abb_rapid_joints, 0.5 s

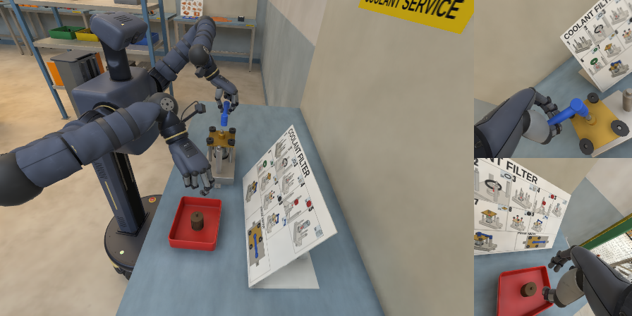R joints 146 71 -121 130 80 -96 86, 429 -336 1043, 0 0 -100, 82 -57 0, 38, tips 15 20 124, 24 73 126, 6 73 125, -10 40 66, -21 39 59. L joints 138 28 -103 119 95 -82 95, 434 55 1078, 0 0 -100, -99 -11 0, 12, tips 15 -31 124, 24 -58 126, 7 -58 125, -10 -43 56, -22 -42 51. Torso joints 591. Base. Camera 571 -768 1497, -7 78 -62, 99 14 6
T_ROB_R: MoveAbsJ [146.0,71.0,-120.6,129.5,80.3,-96.2,86.1], vmax, fine, tool0;
T_ROB_R: g_MoveTo 37.7;
T_ROB_R: Set_thumb [14.9,20.3,124.1];
T_ROB_R: Set_index [23.6,72.9,125.8];
T_ROB_R: Set_middle [6.0,73.1,125.1];
T_ROB_R: Set_ring [-9.7,39.9,65.7];
T_ROB_R: Set_little [-21.5,39.3,59.4];
T_ROB_L: MoveAbsJ [137.8,27.8,-103.3,119.4,94.5,-82.2,95.1], vmax, fine, tool0;
T_ROB_L: g_MoveTo 11.6;
T_ROB_L: Set_thumb [15.4,-31.1,124.2];
T_ROB_L: Set_index [23.9,-57.6,125.6];
T_ROB_L: Set_middle [7.2,-57.9,124.8];
T_ROB_L: Set_ring [-9.7,-42.9,55.8];
T_ROB_L: Set_little [-21.8,-41.5,51.3];
Set_torso [591.0];
Set_base [0.0,0.0,0.0];

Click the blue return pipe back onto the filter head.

T_ROB_R: MoveAbsJ [146.0,70.9,-120.5,129.6,80.3,-96.2,86.2], vmax, fine, tool0;
T_ROB_R: g_MoveTo 38.1;
T_ROB_R: Set_thumb [15.0,20.3,124.1];
T_ROB_R: Set_middle [6.0,73.5,125.2];
T_ROB_R: Set_ring [-9.8,40.8,65.2];
T_ROB_R: Set_little [-21.3,39.4,59.5];
T_ROB_L: MoveAbsJ [135.4,10.5,-100.5,107.1,95.7,-82.7,100.5], vmax, fine, tool0;
T_ROB_L: g_MoveTo 0.0;
T_ROB_L: Set_thumb [18.0,-59.1,113.2];
T_ROB_L: Set_index [21.3,-43.9,120.4];
T_ROB_L: Set_middle [5.5,-43.8,117.8];
T_ROB_L: Set_ring [-9.8,-42.3,56.0];
T_ROB_L: Set_little [-21.3,-41.1,51.7];
Set_base [0.1,0.0,0.0];
